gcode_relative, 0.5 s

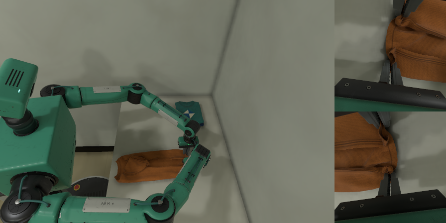R 690 -74 16, -12 10 -99, 99 -7 -13, 4. L 703 41 16, -8 -6 -99, -99 10 7, 5. Base. Camera 428 -515 1018, 18 66 -73, 97 -22 4

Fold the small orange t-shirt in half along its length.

T1 G91 G1 X-8.8 Y1.4 Z0.0 A0.0 B0.0 C0.0 S0.0
T2 G91 G1 X-8.3 Y0.2 Z1.3 A0.0 B0.0 C0.0 S0.2
